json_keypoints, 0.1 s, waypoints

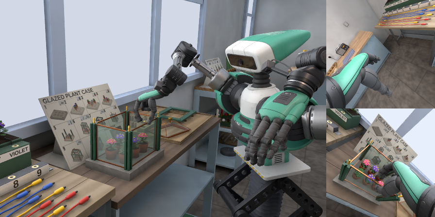R 491 -74 197, 5 -5 -100, 79 -60 7, 27, tips 15 26 125, 24 68 125, 7 69 125, -10 40 65, -22 40 58. L 300 485 301, 0 1 -100, -91 -42 0, 96, tips 15 12 123, 21 -106 124, 4 -106 125, -13 -107 122, -28 -104 102. Base. Camera 648 1028 550, -20 -94 -26, -98 19 5
{"right": {"points": [484.7, -67.7, 316.8, 471.9, -59.4, 195.5, 509.6, -88.0, 198.8], "thumb": [14.9, 25.8, 124.6], "index": [23.9, 68.0, 125.0], "middle": [7.0, 68.6, 124.9], "ring": [-10.1, 40.2, 64.8], "little": [-21.8, 39.8, 57.9]}, "left": {"points": [299.8, 483.9, 421.5, 246.9, 460.4, 301.4, 352.2, 509.0, 301.5], "thumb": [15.1, 12.0, 123.1], "index": [21.1, -105.7, 124.2], "middle": [4.0, -106.2, 125.3], "ring": [-12.5, -106.9, 121.5], "little": [-28.1, -104.4, 102.2]}, "base": [0.0, 0.0, 0.000]}

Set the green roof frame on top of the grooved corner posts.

{"right": {"points": [478.3, -158.4, 327.6, 460.8, -145.9, 206.1, 507.2, -180.4, 209.6], "thumb": [15.0, 20.5, 124.6], "index": [23.8, 73.7, 125.0], "middle": [6.5, 73.5, 124.9], "ring": [-10.2, 39.9, 65.9], "little": [-20.8, 38.6, 59.3]}, "left": {"points": [299.8, 483.9, 421.7, 246.8, 460.2, 301.7, 352.2, 508.8, 301.7]}, "base": [-0.2, -0.2, 0.000]}
